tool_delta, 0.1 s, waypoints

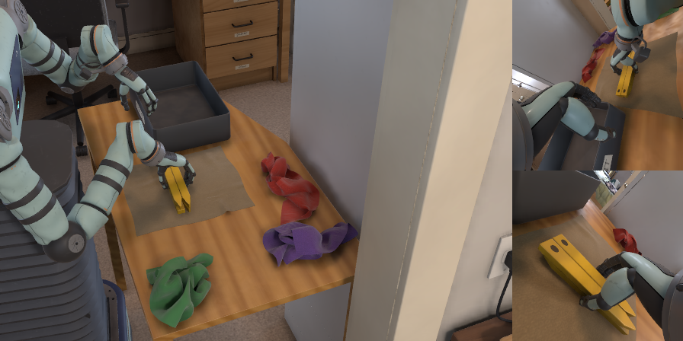R -204 1061 1264, 0 100 0, 94 0 34, 39, tips 13 10 105, 18 62 105, 3 62 106. L -310 936 1413, 0 100 0, -95 0 31, 52, tips 13 -7 104, 18 -72 106, 4 -72 105. Base. Camera 1877, 0 63 78, 100 0 0

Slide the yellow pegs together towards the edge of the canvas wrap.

R500500500500500500513t500495500i500509500m500509500 L500500500500500500501t500500500i500500500m500500500
